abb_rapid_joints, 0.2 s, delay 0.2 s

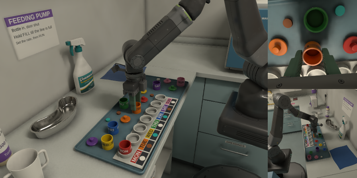R joints -42 40 89 0 50 34, 464 280 919, 0 0 -100, 15 -99 0, 37. Torso joints 471. Camera 72 831 1371, 51 -71 -49, -83 -56 -5
MoveAbsJ [-42.3,40.3,89.3,-0.1,50.4,33.9], vmax, fine, tool0;
g_MoveTo 37.0;
Set_torso [470.8];

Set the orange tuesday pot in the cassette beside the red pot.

MoveAbsJ [-42.6,39.2,89.0,-0.1,51.8,34.3], vmax, fine, tool0;
g_MoveTo 35.3;
